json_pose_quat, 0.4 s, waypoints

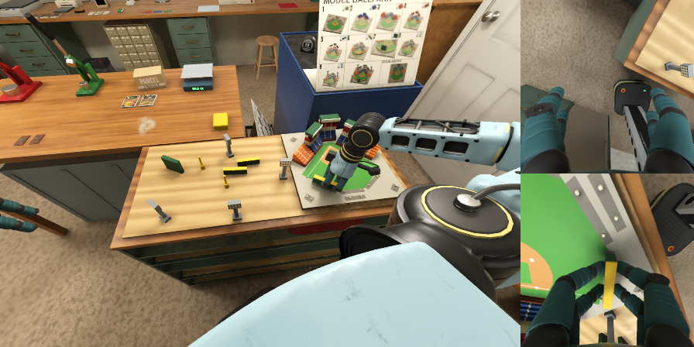R 298 -425 61, 8 5 -100, -57 82 0, 8, tips 19 -8 130, 19 16 131, -19 14 131, -19 -10 130. L 466 307 248, 0 0 -100, 0 -100 0, 112, tips 19 66 131, 19 -66 131, -19 -66 131, -19 66 131. Base. Head -32 53. Camera 115 -40 579, 51 -32 -80, -53 -85 0
{"right": {"position": [0.298, -0.425, 0.061], "rotation": [0.047, -0.296, 0.954, 0.014], "gripper": 0.008, "thumb": [0.019, -0.008, 0.130], "index": [0.019, 0.016, 0.131], "middle": [-0.019, 0.014, 0.131], "ring": [-0.019, -0.010, 0.130]}, "left": {"position": [0.466, 0.307, 0.248], "rotation": [0.000, 1.000, 0.000, -0.001], "gripper": 0.112, "thumb": [0.019, 0.066, 0.131], "index": [0.019, -0.066, 0.131], "middle": [-0.019, -0.066, 0.131], "ring": [-0.019, 0.066, 0.131]}, "base": [0.000, 0.000, 0.000], "head": [-0.560, 0.918]}

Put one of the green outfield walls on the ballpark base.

{"right": {"position": [0.298, -0.425, 0.050], "gripper": 0.000, "thumb": [0.019, 0.007, 0.123], "index": [0.019, -0.009, 0.118], "middle": [-0.019, -0.010, 0.118], "ring": [-0.019, 0.012, 0.118]}, "left": {"position": [0.467, 0.306, 0.247], "rotation": [0.001, 1.000, 0.000, -0.001]}, "head": [-0.558, 0.919]}
